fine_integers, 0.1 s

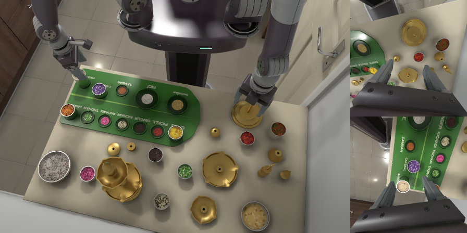R 224 -384 168, -2 14 -99, 97 23 1, 70. L 344 224 197, 7 -4 -100, 49 87 -1, 78. Base. Camera 754 23 1007, -40 -5 -92, -9 100 -1
22352,-38355,16757,-18802,-23815,-1393,7045,34413,22382,19680,7675,29676,-402,7800,0,0,0

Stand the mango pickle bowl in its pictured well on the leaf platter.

21229,-40204,20557,-17418,-25408,-609,7045,35859,23198,16762,9864,28660,-584,7800,2,-3,0
